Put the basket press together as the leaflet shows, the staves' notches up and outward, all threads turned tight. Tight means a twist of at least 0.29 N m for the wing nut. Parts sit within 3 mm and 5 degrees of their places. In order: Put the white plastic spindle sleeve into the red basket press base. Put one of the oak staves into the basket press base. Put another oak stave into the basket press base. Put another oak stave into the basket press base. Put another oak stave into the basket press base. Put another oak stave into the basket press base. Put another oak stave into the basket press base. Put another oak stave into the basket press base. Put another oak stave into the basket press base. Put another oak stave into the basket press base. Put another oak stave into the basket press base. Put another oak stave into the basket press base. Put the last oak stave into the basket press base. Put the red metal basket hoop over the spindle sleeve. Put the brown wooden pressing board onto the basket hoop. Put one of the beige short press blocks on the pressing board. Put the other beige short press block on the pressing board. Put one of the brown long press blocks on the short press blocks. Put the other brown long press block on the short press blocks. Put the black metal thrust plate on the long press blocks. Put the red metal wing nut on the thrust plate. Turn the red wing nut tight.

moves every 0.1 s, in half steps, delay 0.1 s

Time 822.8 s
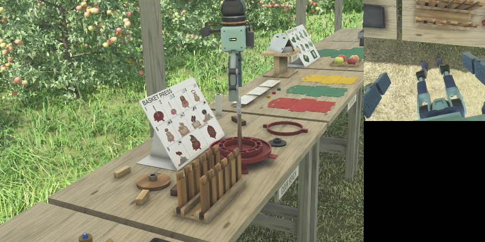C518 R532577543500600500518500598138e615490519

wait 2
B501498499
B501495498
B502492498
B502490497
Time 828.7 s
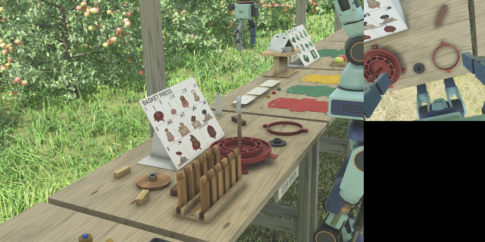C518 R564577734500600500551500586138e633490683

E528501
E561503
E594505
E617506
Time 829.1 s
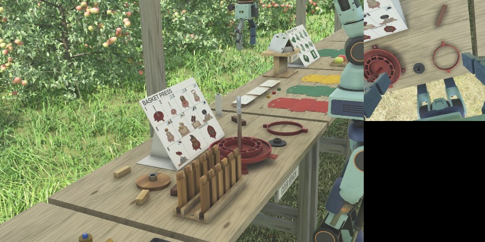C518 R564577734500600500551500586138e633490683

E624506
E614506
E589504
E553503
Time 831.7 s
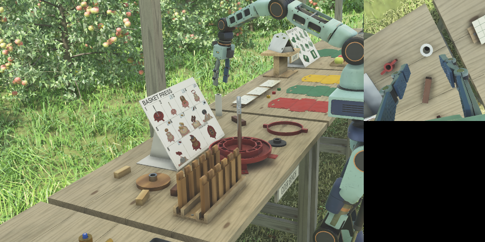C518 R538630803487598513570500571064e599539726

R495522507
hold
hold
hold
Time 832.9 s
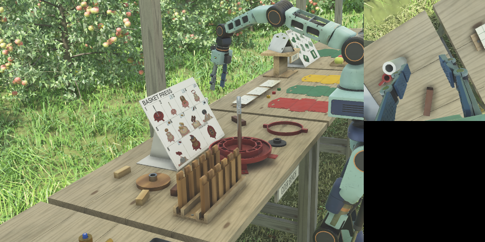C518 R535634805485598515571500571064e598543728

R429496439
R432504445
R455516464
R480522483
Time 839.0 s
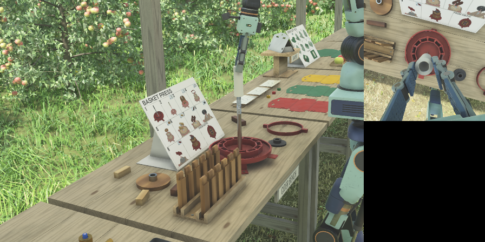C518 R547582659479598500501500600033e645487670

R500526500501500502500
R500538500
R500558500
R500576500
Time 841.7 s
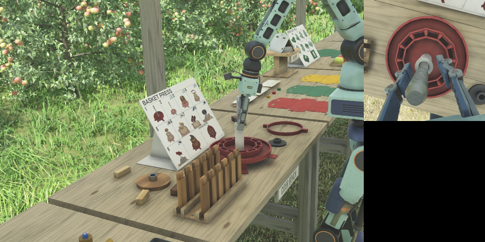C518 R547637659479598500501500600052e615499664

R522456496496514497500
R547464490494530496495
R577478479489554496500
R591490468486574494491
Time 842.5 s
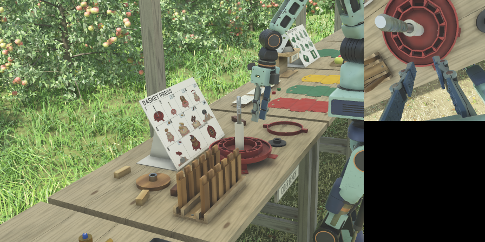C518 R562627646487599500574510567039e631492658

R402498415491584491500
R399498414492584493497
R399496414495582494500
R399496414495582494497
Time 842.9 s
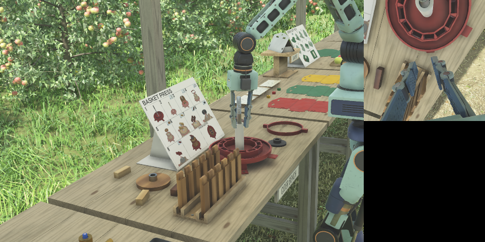C518 R541626628494600501600505508032e617503643

R404500420496578496500
R414504431496570497500
R444514454497546499500
R471524479498522501500
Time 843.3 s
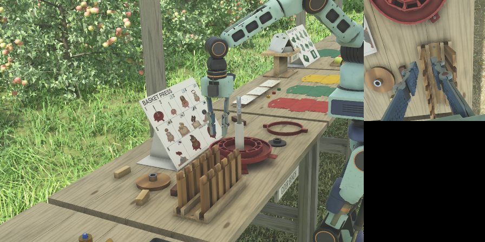C518 R522627611500600501589501455029e603522630

R487518493498508501500
hold
hold
hold
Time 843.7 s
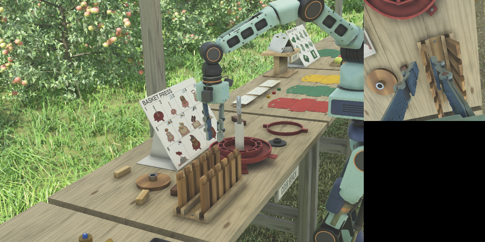C518 R519630610500600501586500449029e599528628

R499518503499500503500
R498538505
R500546504
R499540503
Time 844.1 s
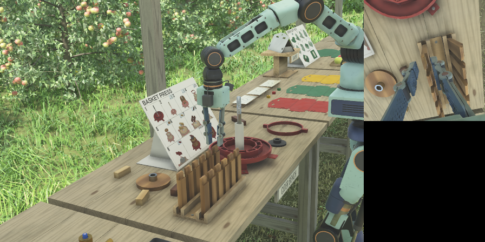C518 R519636610499600500586501449029e598529628

R500524500
hold
hold
R500498500500500500471
hold
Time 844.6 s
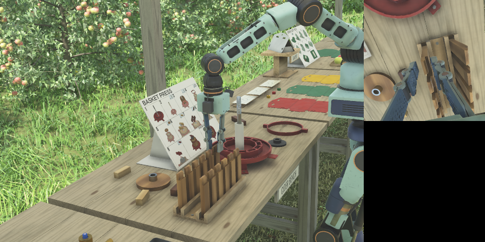C518 R519640611499600500586501449029e597531627

hold
hold
hold
hold
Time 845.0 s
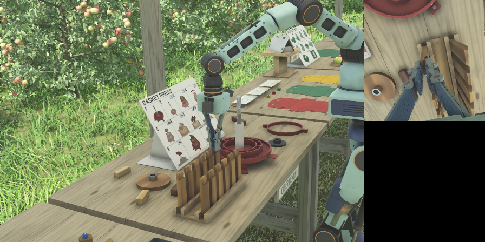C518 R519640611499600500586501449008e597531627

hold
hold
R500480500
R504460503500498500500
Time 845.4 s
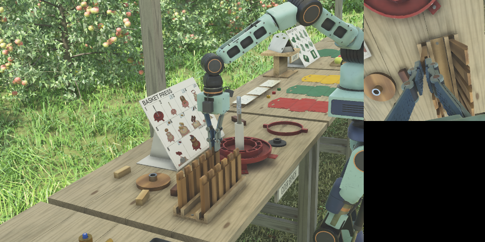C518 R519640611499600500586501449007e597531627

R520448513500488500500e525462505
R538448528500476500500
R568454546500460500500
R595460564502446499500
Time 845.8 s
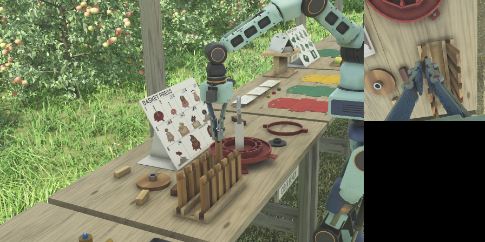C518 R523630613499600500591501458007e603522629

R605464571501440497500
R606464572501436497500
R606464574503436496500
R603466576504436498500
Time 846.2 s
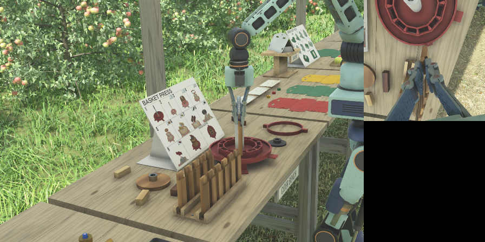C518 R545621628498600499600502501007e618502642

R581468591504430498500
R554472607503426496500
R510484618501428497500
R472498619501432497500
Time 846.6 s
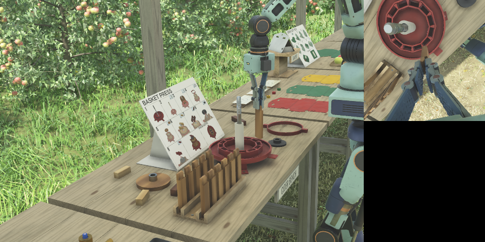C518 R563614648498600500586502551007e634491658

R456520609504442498500
R456540591503452501500
R472548556503470501500
R488544521
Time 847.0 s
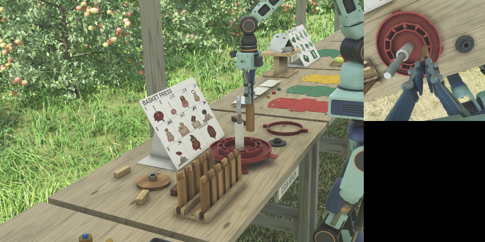C518 R556618671500600499555501584007e625493665

R497526504501498502500
R500508500501498502500
hold
hold
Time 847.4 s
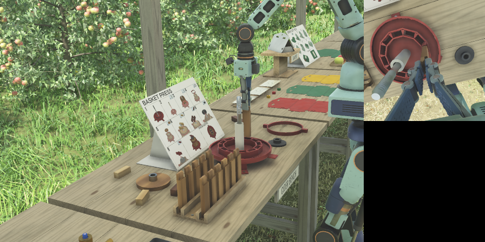C518 R555624674500600500550500586007e620496665

R498504501499502498500
R498510501497502499500
R500516500497500499500
R500518500
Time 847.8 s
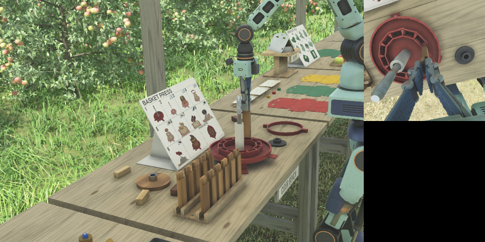C518 R555625674500600499551501586007e619496665

R500522500
R500524500
R500522500
R500518500
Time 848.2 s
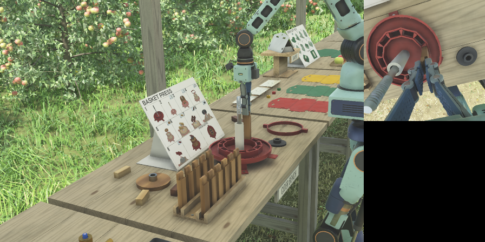C518 R555630674500600499551501586007e616498665

R500510500
hold
hold
R500504500500500500517
hold
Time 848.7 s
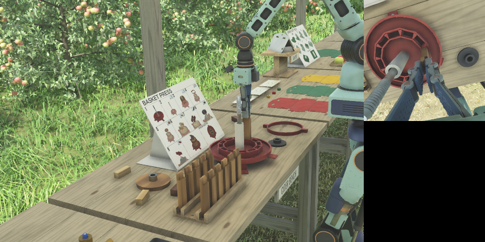C518 R555632674500600499551501586007e615499665

hold
hold
hold
hold
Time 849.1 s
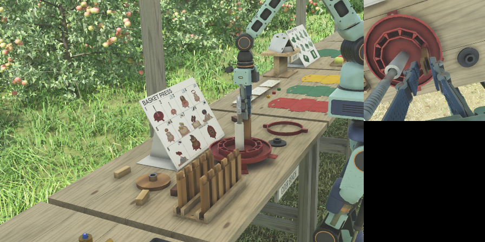C518 R555633674500600499551501586024e614499665

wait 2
R500482500
R503466496500502500500
R516462483500512500500
R533470463500526500500
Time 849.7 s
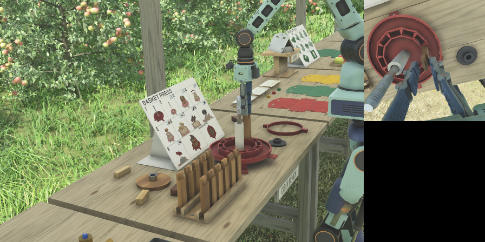C518 R555628674500600499553501585024e617497665

R554484433500542500500
R562496409501558497500e549484460
R539502395501566497500
R509502388499570498503
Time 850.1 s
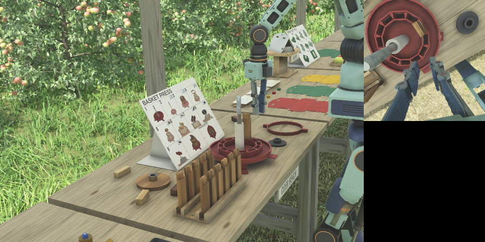C518 R566625657500600499579501561024e628493660

R471502389499568498500
R446502393499566498500
R433502393500564500500
R430502396500562500500
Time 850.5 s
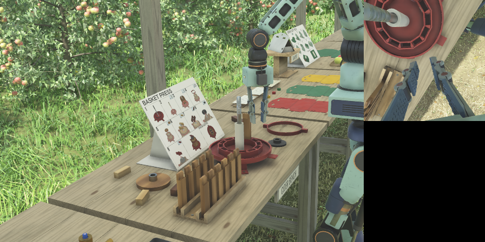C518 R559625633500600500599500514027e626497647

R431502398498562501500
R429502399498560501500
R433504402498558501500
R441510413499552503500
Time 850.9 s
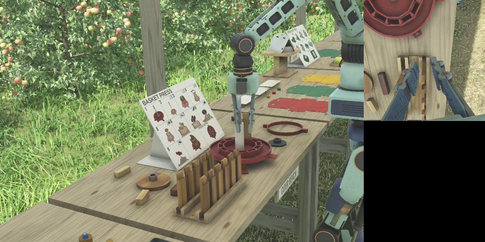C518 R543625610501600500595499469027e617509631

R462520443499534503500e481548458
R480526474498516501500e488530477
R493518495498506501500
hold
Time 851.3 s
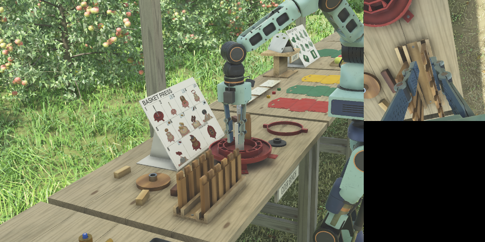C518 R536630600501600500586500449027e612520621

hold
hold
R501520502
R504538503501498502500
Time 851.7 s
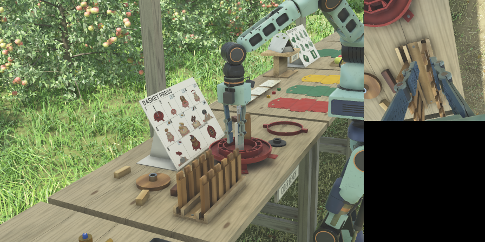C518 R536630600500600500586500448027e612520621

R504546503
R502540499
R500526500
hold
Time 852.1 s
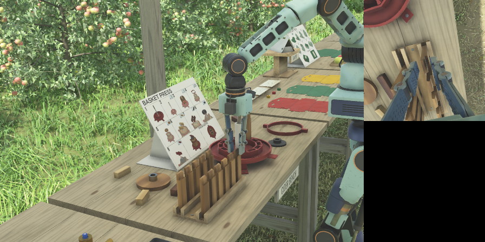C518 R536640600500600501586501449027e610524619

hold
R501498502500500500473
hold
hold
hold
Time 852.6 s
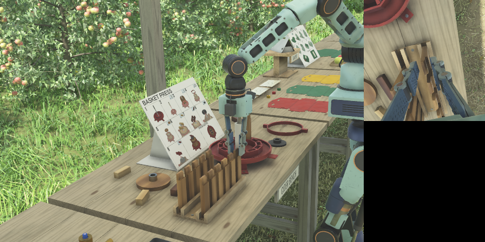C518 R536640601499600500586501449027e610524619

hold
hold
hold
hold
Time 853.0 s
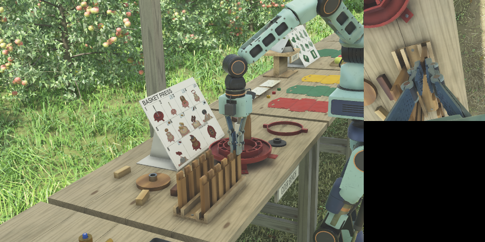C518 R536640601499600500586501449008e610524619

hold
hold
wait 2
R500482500
R499464503500498500500
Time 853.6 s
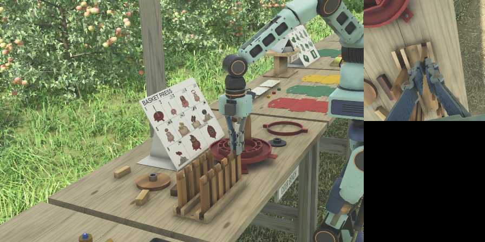C518 R536640601499600500586501449007e610524619

R496452515500490500500
R490450534500478500500
R480456568500456500500
R472464597500436500500
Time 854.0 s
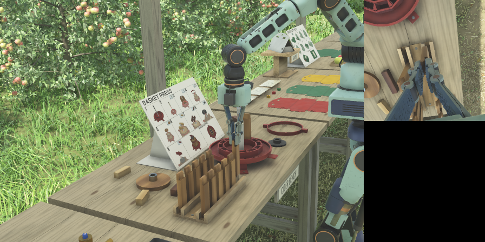C518 R535631604499600500590501457007e611519623

R466468611499426498500
R466470615502424499500
R467470617502424499500
R469468616502422499500
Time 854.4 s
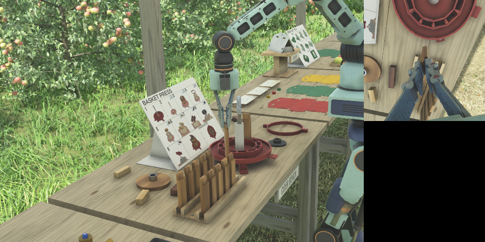C518 R529623627499600500600501508007e607512639

R470468614500424500500
R476470613501422502500
R500476607503420501500
R528480596502418499500
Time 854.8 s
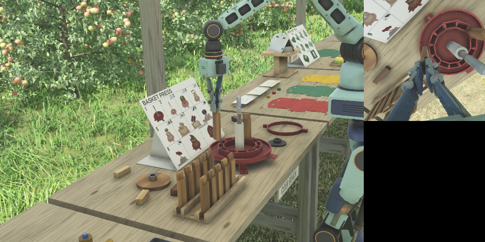C518 R523616653499600500578501562007e603509655

R564488580502418499500
R589500567502420499500
R592522550502430499500
R574542537501446497500
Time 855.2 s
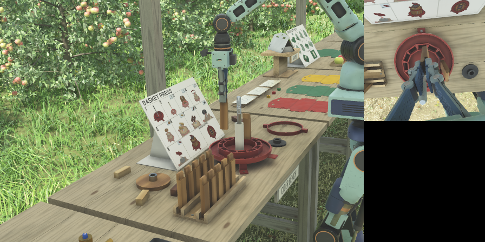C518 R535614671499600500527500596007e612500667

R544550521501468497500
R515542508e488508499
R503522501500498500500e487508493
R499506498
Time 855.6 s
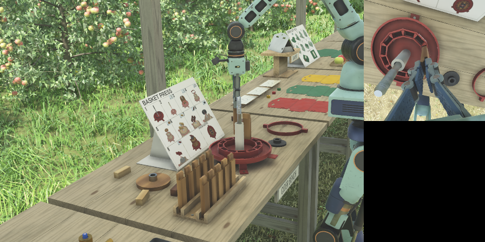C518 R546623677500600500501500600007e615498670

hold
R500500500
R500502500
R500506500499500498500
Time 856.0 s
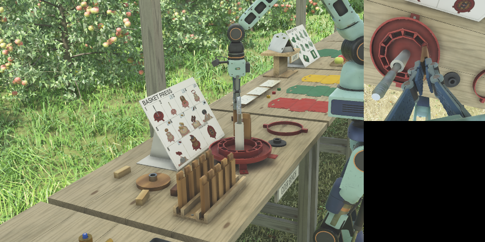C518 R546624677499600500501500600007e614498670

R502512499496500497500
R500516500
R500518500
R500522500
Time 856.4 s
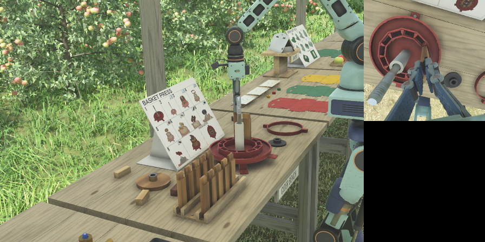C518 R546627677500600498501502600007e613500670

R500526500
R500522500
R500518500
hold
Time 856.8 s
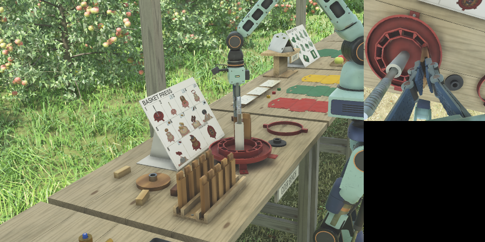C518 R546632676501600498501502600007e610501670

hold
R500504500500500500517
hold
hold
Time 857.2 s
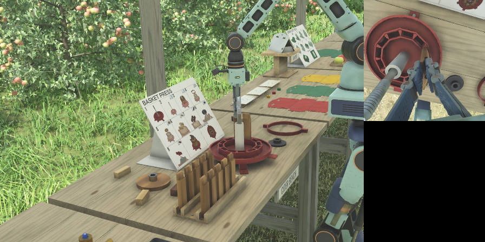C518 R546633676500600499501501600013e609502670

hold
R500498500
hold
hold
R500482500
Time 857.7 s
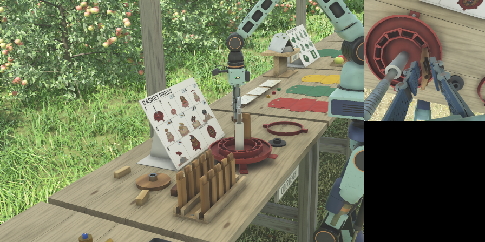C518 R546633676500600499501501600024e609502670

R496464500
R473462496500492500500
R445472489500482500500
R413486474500468500500
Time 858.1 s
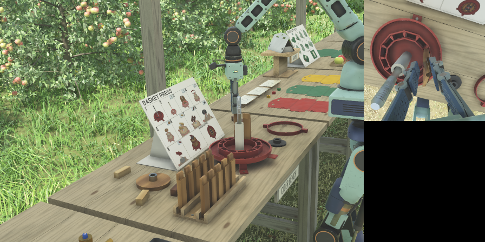C518 R542626676500600498497502600024e611501670

R400496452500458500500
R415502420500456500500
R440502394501454502500
R463502377502456504500
